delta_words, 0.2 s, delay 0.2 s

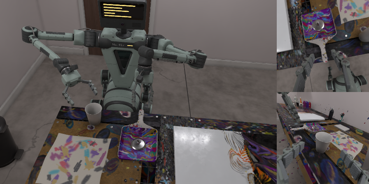R -221 781 847, 59 37 -71, -77 0 -64, 116. L 53 766 819, -2 94 -33, -100 0 7, 60. Camera 873, 3 65 76, 100 -5 0

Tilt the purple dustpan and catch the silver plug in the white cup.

R right 34 down 27 near 43 tipaway 0 close 20 L left 1 down 60 near 15 tipaway 0 close 17
